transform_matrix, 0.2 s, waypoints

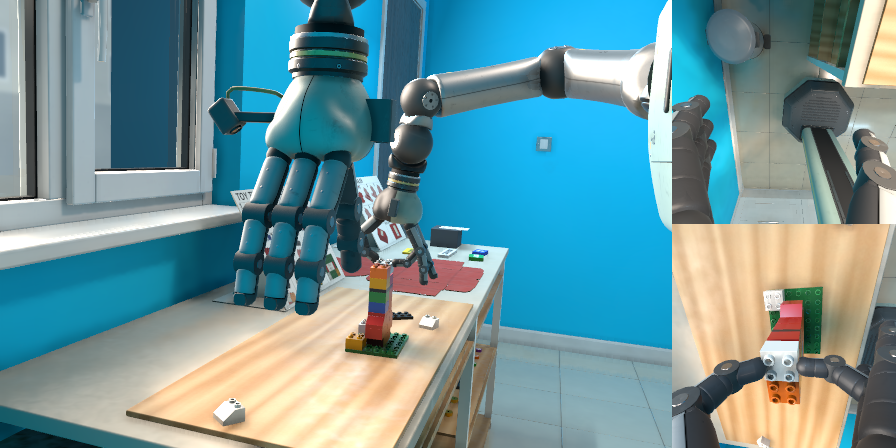R 531 -371 161, 15 0 -99, -98 -9 -15, 25, tips 0 -24 130, 23 89 140, 0 18 129, -23 78 145. L 394 290 280, 0 0 -100, 0 -100 0, 126, tips 0 76 145, 23 -74 147, 0 -74 147, -23 -74 147. Base. Camera 214 725 373, 36 -93 -12, -93 -36 5
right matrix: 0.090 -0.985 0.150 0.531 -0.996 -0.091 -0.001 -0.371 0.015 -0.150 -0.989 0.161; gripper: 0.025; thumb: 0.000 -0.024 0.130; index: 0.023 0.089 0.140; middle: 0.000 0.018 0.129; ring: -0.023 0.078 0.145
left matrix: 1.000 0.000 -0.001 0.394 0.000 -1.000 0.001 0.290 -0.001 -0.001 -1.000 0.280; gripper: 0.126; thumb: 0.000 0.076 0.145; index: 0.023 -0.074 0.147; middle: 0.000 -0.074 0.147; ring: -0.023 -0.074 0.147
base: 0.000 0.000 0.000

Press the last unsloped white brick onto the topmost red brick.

right matrix: 0.090 -0.984 0.151 0.529 -0.996 -0.091 0.000 -0.371 0.013 -0.151 -0.989 0.159; gripper: 0.010; thumb: 0.000 -0.003 0.116; middle: 0.000 -0.011 0.109
left matrix: 1.000 0.000 -0.001 0.395 0.000 -1.000 0.000 0.290 -0.001 0.000 -1.000 0.279
